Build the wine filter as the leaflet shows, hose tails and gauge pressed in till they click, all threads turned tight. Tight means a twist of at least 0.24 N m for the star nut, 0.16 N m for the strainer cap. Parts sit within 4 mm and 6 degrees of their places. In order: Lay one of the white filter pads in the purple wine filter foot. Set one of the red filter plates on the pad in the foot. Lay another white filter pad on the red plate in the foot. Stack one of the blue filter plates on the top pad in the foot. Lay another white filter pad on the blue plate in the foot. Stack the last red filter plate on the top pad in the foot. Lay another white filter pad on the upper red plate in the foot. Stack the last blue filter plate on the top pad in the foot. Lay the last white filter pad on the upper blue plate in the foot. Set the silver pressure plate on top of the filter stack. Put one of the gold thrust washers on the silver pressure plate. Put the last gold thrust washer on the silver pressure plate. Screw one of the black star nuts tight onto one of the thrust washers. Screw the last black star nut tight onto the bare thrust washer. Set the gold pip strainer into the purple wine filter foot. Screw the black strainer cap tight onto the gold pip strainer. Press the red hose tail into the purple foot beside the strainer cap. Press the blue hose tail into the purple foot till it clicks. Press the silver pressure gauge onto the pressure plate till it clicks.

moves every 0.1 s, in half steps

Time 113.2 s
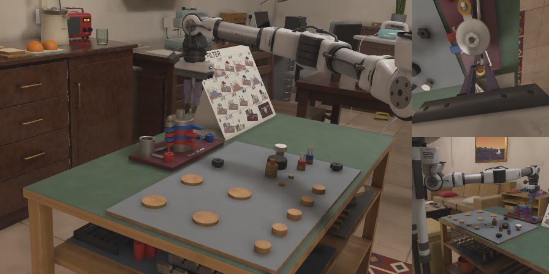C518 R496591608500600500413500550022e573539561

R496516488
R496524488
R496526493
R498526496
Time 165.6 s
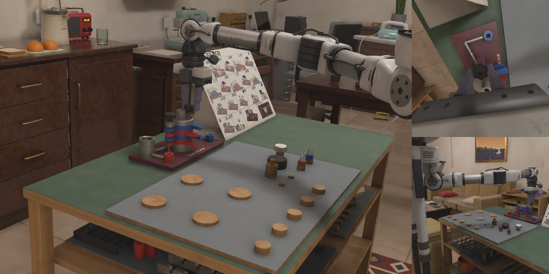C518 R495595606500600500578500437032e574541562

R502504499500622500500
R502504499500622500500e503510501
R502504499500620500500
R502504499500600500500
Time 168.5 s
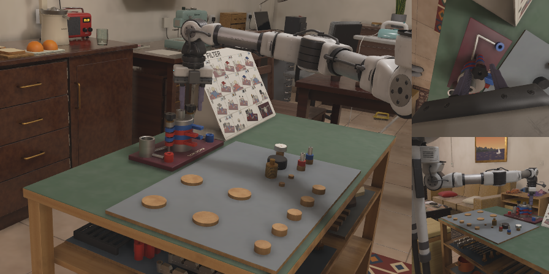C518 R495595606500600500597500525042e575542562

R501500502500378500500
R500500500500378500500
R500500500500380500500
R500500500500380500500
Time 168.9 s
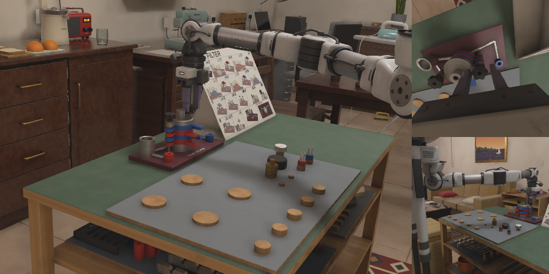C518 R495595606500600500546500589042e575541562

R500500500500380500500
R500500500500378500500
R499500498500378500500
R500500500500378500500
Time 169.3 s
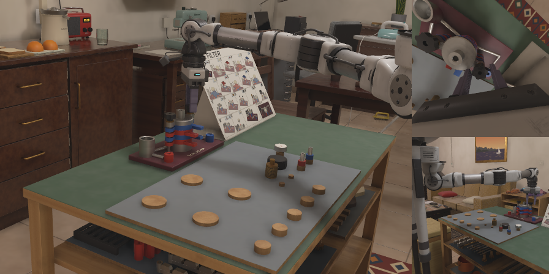C518 R495595606500600500465500594042e574541562

R500500500500380500500
R500500500500380500500
R500500500500380500500
R500500500500380500500
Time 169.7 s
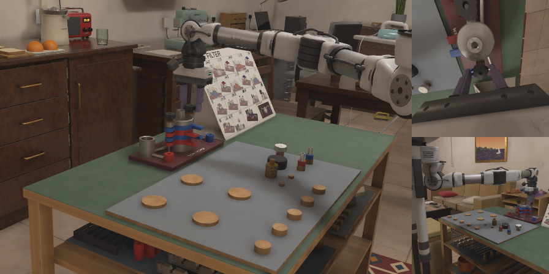C518 R495595606500600500407500538042e574541562

R500500500500380500500
R500500500500378500500
R500500500500378500500
R500500500500380500500
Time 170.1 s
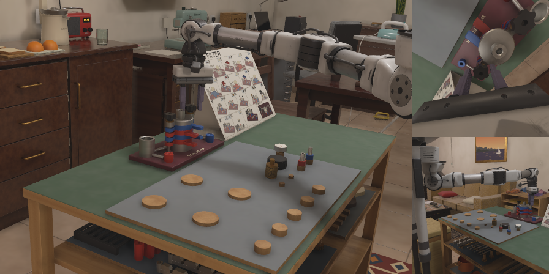C518 R495595606500600500410500456042e575541562

R500500500500398500500
R500500500500438500500
hold
hold
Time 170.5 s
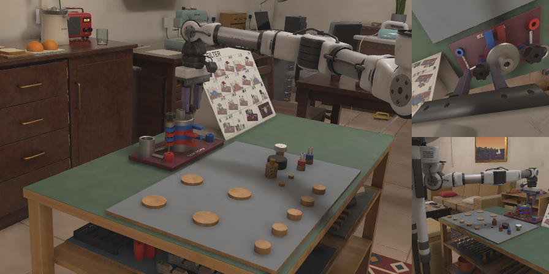C518 R495595606500600500440500420042e575541562

R500500500500502500460
R500500500500500500460
R500500500500500500460
R501500502502500499467
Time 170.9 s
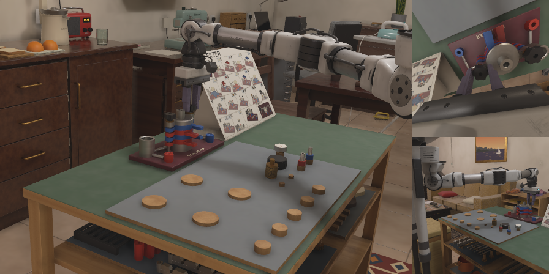C518 R495595605500600500440500420032e574541562

hold
hold
R501500502500518500500
R501500502500560500500
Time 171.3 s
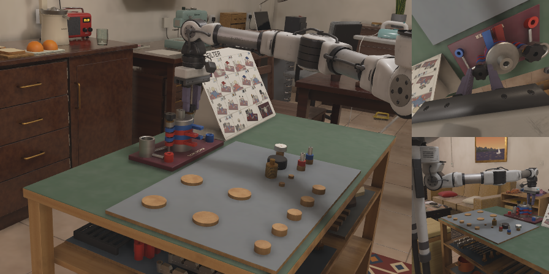C518 R495595605500600500434500425032e574541562

R501500502500600500500
R501500502500618500500e498506501
R501500502500622500500
R502500504500622500500
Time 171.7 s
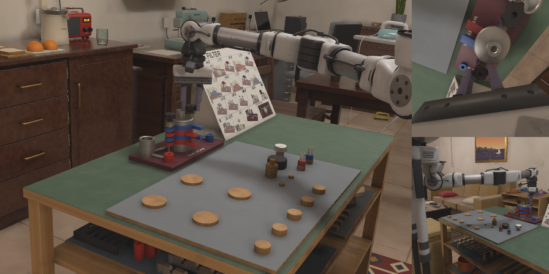C518 R495595605500600500400500494032e574541562

R502500504500624500500
R504500503500624500500
R504500503500624500500
R504500503500622500500
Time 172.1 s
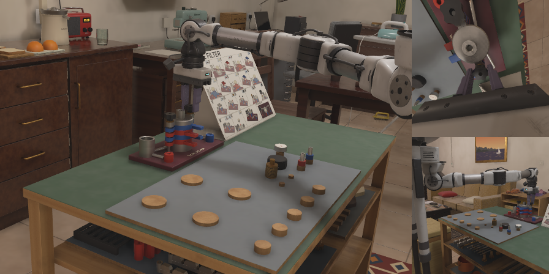C518 R495595605500600500429500570032e574541562

R504500503500622500500
R504500503500622500500
R504500503500624500500
R505500502500624500500
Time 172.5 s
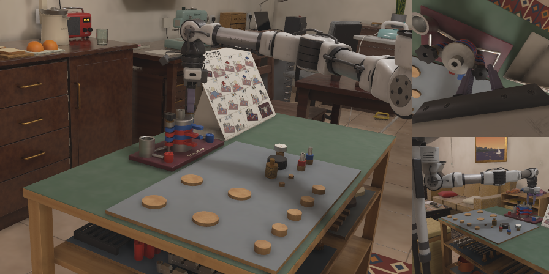C518 R495595606500600500504500600032e574541562

R505500502500622500500
R504500500500622500500
R504500500500624500500e505508502
R504500500500624500500
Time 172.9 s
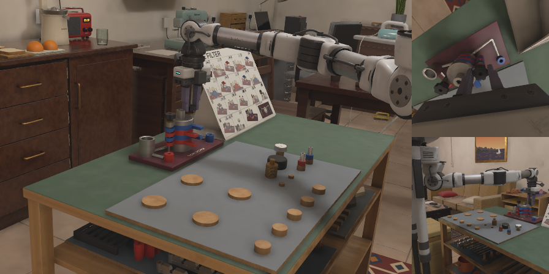C518 R495596606499600500577500564032e574541562

R504500500500622500500
R504500500500622500500
R504500500500622500500
R504500500498622501500
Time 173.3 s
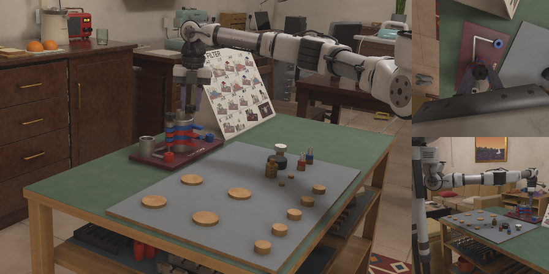C518 R495596606500600501599500487032e574542562

R504500498498622501500
R502500499498624501500
R502500499500624500500
R502500499500622500500
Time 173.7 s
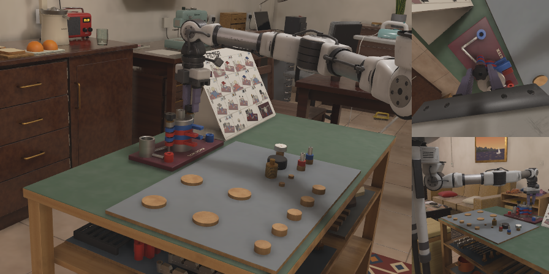C518 R495596606500600500557500418032e574542562

R502500499500622500500
R502500499500622500500
R501500502500604500500
R501500502500560500500
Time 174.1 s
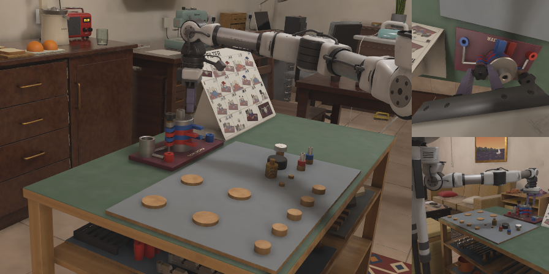C518 R495596606500600500485500401032e574542562

R501500502501522502500
hold
hold
R501500502500500500510
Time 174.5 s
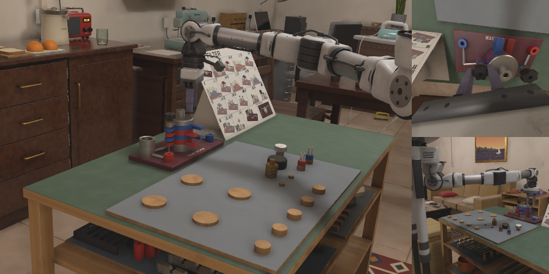C518 R495596606500600500481500402032e574542562

hold
hold
R500500500500498500500
R499500498500496500500
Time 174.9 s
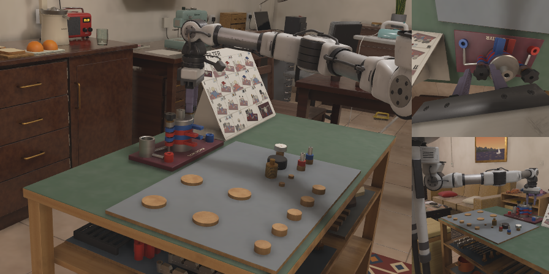C518 R495596606500600500481500402042e575542562

R499500498500462500500
R500500500500418500500
R500500500500388500500
R500500500500380500500
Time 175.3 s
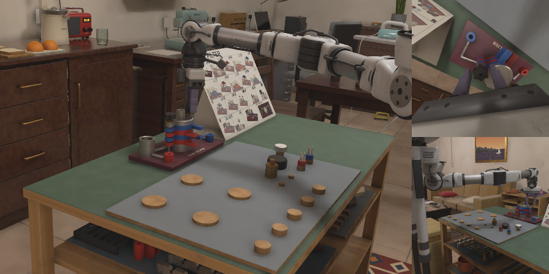C518 R495596606500600500536500407042e574542562

R500500500500378500500
R500500500500378500500
R500500500500378500500
R500498500500378500500
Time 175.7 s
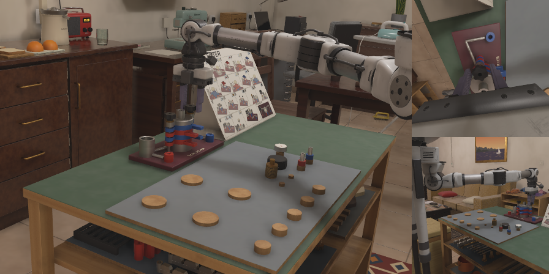C518 R495596606500600500594500465042e575541562

R500498500500380500500
R500500500500380500500
R500500500500380500500
R500500500500378500500
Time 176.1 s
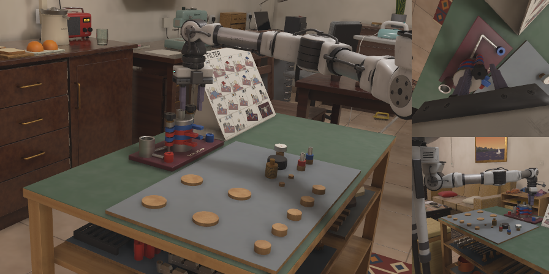C518 R495596606500600500589500545042e574541562

R500500500500378500500
R500500500500378500500
R500500500500380500500
R500500500500380500500
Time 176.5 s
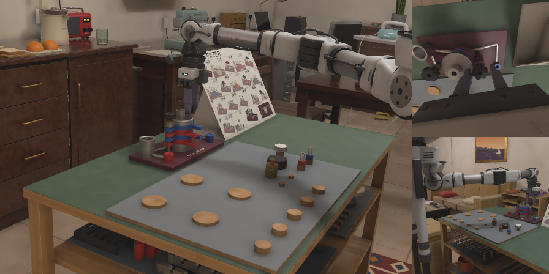C518 R495596606500600500527500596042e574541562

R500500500500380500500
R500500500500378500500
R500500500500378500500
R500500500500378500500
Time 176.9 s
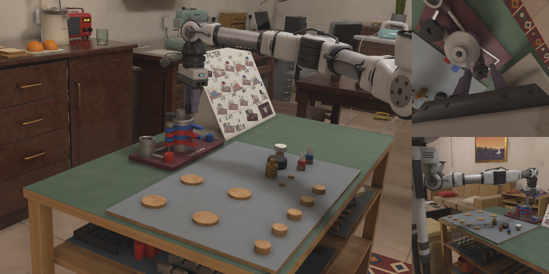C518 R495596606500600500446500584042e575541562

R500500500500380500500
R500500500500380500500
R500500500500380500500
R500500500500378500500
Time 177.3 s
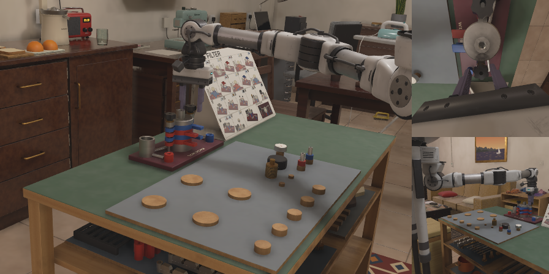C518 R495596606500600500401500517042e575541562

R500500500500378500500
R501500502500380500500
R501500502500380500500
R500500500500382500500
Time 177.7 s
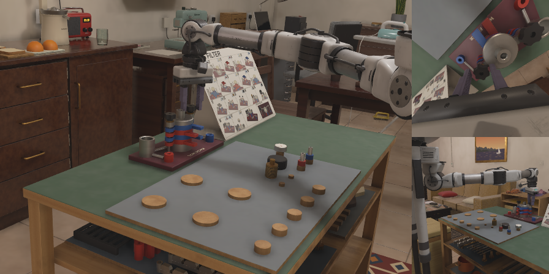C518 R495596606500600500421500438042e575541562

R500500500500416500500
R500500500500460500500
hold
R500500500500500500460
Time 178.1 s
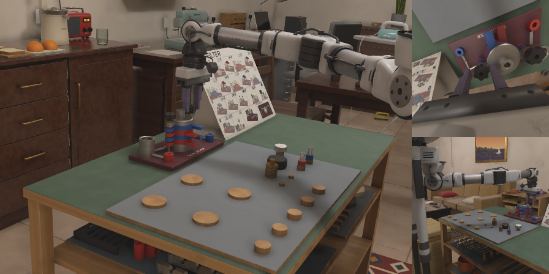C518 R495596606499600500441500419042e575541562

R500500500500502500460
R500500500500502500460
hold
R501500502502500499490
R501500502502500499490
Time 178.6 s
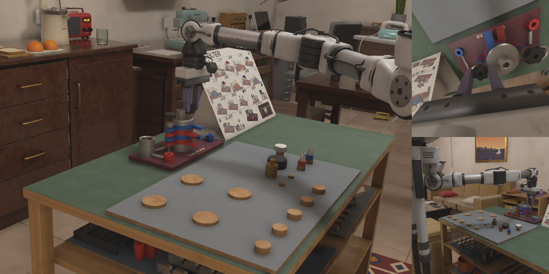C518 R495596605499600500441500420032e575541562

R501500502502502499490
R501500502500538500500
R501500502500582500500
R501500502500612500500e498504501
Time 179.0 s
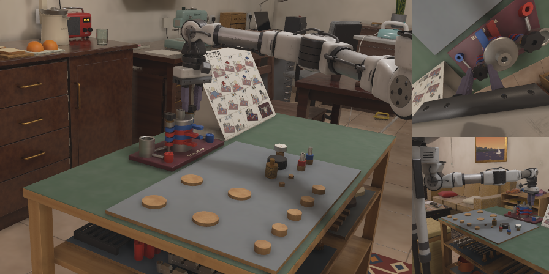C518 R495596605499600500417500445032e575541562

R501500502500622500500
R502500504500622500500
R502500504500622500500
R502500504500622500500
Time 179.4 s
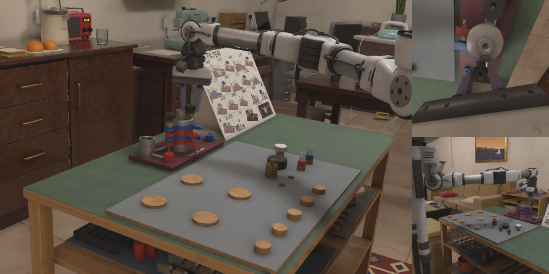C518 R495596605500600500403500524032e575541562

R504500503500624500500
R504500503500624500500
R504500503500624500500
R504500503500622500500e498508501
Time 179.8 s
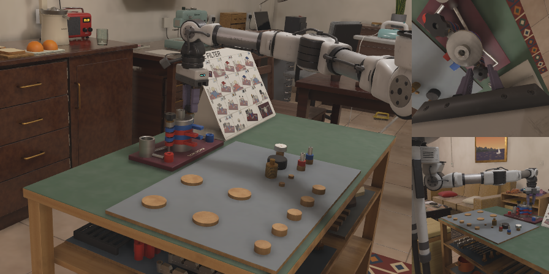C518 R495596606500600500453500588032e574541562

R505500502500622500500
R505500502500624500500
R505500502500624500500
R505500502500622500500
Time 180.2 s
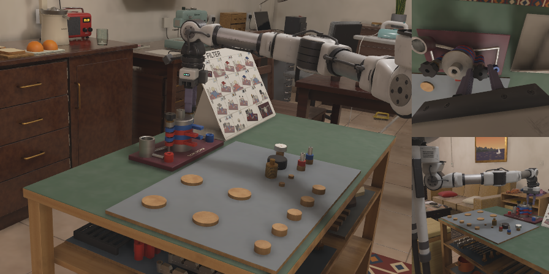C518 R495596606499600500533500594032e574542562

R504500500500622500500
R504500500499622498500
R504500500499624498500
R504500500498624501500
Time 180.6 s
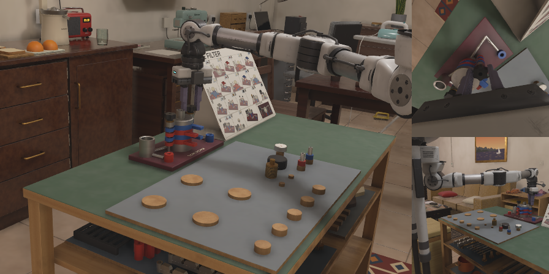C518 R495596606500600501592500539032e574542562

R504500500498622501500
R504500498498622501500
R504500498500622500500
R504500498500622500500
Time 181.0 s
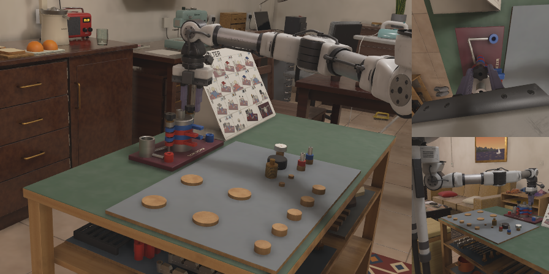C518 R495596606500600501591500458032e574542562

R502500499498622501500
R502500499498624501500
R502500499500624500500
R502500499500622500500
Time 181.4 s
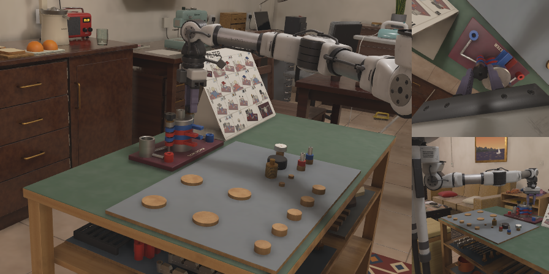C518 R495596606500600500529500404032e574542562

R500500500500618500500e502508499
R500500500500582500500
R501500502500538500500
hold
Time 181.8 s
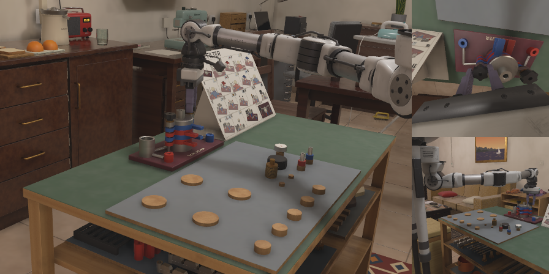C518 R495596606500600500482500402032e574543562

R501500502500502500500
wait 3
R501500502500500500510
hold
hold
R501500502500498500500
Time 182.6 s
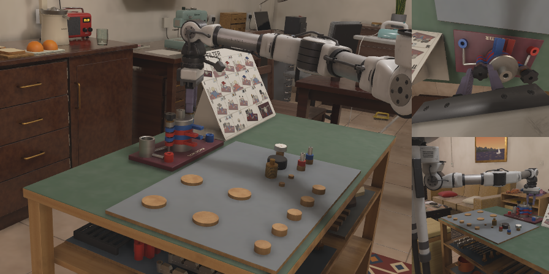C518 R495596606500600500481500402032e574543562

hold
hold
hold
hold
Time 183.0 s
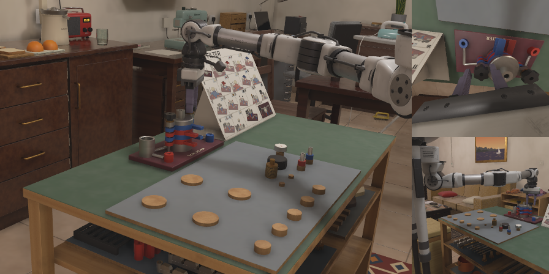C518 R496596606500600500482500402042e575543562

R499500498500486500500
R499500498500444500500
R500500500500404500500
R500500500500384500500
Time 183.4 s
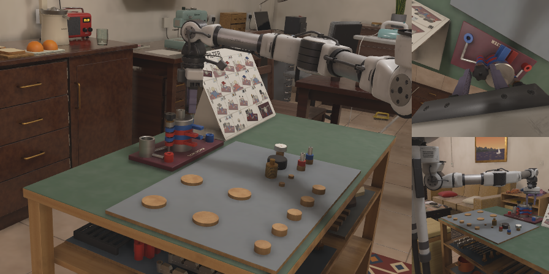C518 R495596606500600500525500403042e575543562

R500500500500380500500
R500500500500378500500
R500500500500378500500
R500500500500380500500
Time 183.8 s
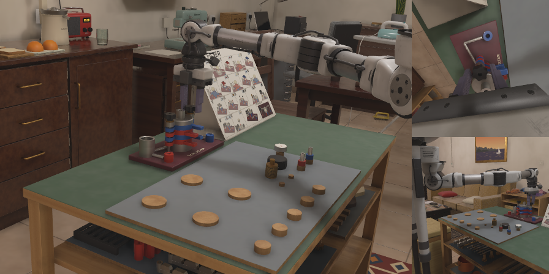C518 R495596606500600500589500454042e575542562

R500500500500380500500
R500500500500380500500
R500500500500380500500
R500500500500380500500
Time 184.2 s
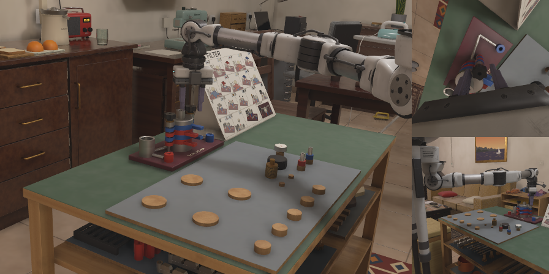C518 R495596606500600500594500534042e575542562

R500500500500378500500
R500500500500378500500
R500500500500378500500
R500500500500380500500
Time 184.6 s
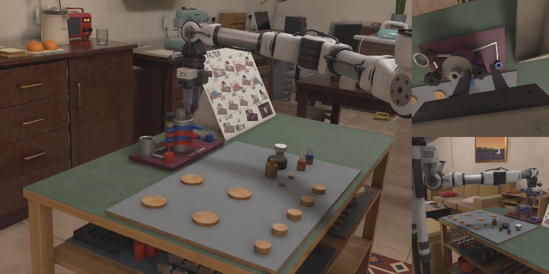C518 R495596606500600500538500593042e575542562

R500500500500380500500
R500500500500380500500
R500500500500380500500
R500500500500378500500
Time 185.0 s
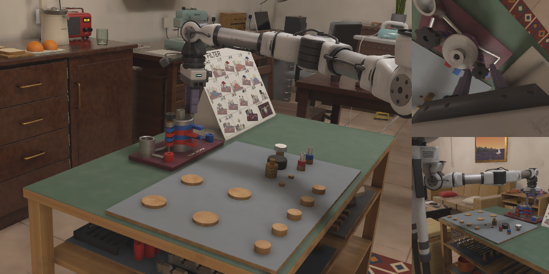C518 R495596606500600500457500590042e575541562

R500500500500378500500
R500500500500380500500
R500500500500380500500
R500500500500380500500
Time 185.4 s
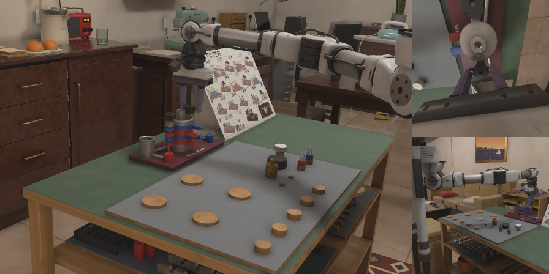C518 R495596606500600500404500529042e575541562

R500500500500378500500
R500500500500378500500
R500500500500380500500
R500500500500380500500
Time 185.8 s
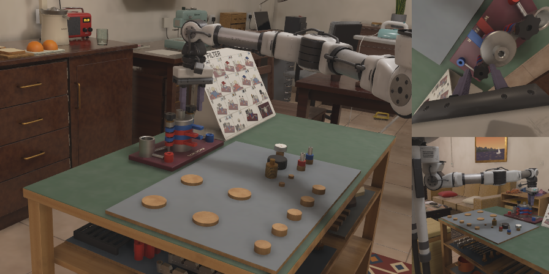C518 R495596606500600500414500449042e575541562

R500500500500394500500
R500500500500434500500
hold
hold
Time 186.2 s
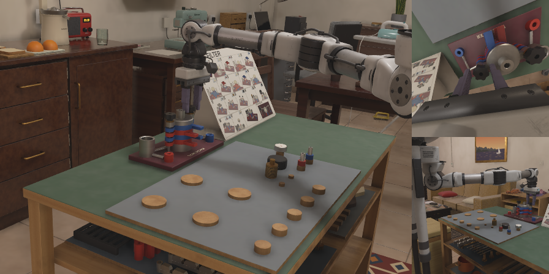C518 R495596606500600500441500420042e575541562

R500500500502500499460
R500500500502500499460
R500500500500500500460
hold
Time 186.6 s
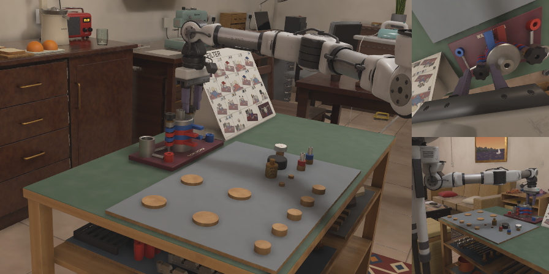C518 R495596606500600500441500420042e575541562

hold
hold
R500500500500500500464
hold
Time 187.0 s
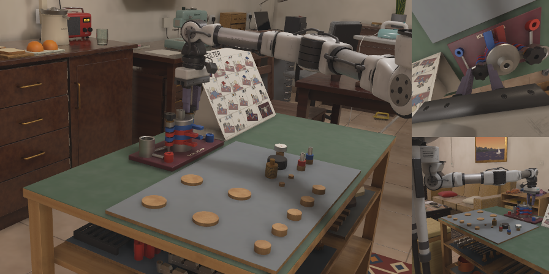C518 R495596605500600500441500420033e575541562

R501500502500514500500
R501500502500556500500
R501500502500596500500e500506500
R501500502500618500500
